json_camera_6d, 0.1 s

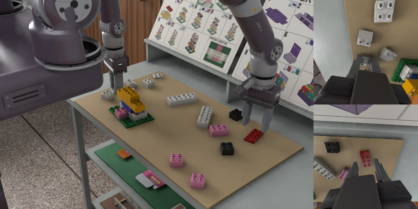R 276 53 1075, 1 87 50, 78 31 -54, 48. L -139 -59 1342, 1 87 50, 44 44 -78, 31. Base. Camera 639, -1 -87 -50
{"right": {"position": [0.276, 0.053, 1.075], "rotation": [0.624, -0.394, 0.674, 0.781, 0.306, -0.544], "gripper": 0.048}, "left": {"position": [-0.139, -0.059, 1.342], "rotation": [0.897, -0.230, 0.378, 0.442, 0.444, -0.780], "gripper": 0.031}, "base": [0.000, 0.000, 0.000]}

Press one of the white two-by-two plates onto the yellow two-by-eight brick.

{"right": {"position": [0.276, 0.053, 1.075], "rotation": [0.624, -0.394, 0.674, 0.781, 0.307, -0.544], "gripper": 0.048}, "left": {"position": [-0.139, -0.071, 1.334], "rotation": [0.870, -0.244, 0.428, 0.493, 0.427, -0.758], "gripper": 0.000}, "base": [0.000, 0.000, 0.000]}
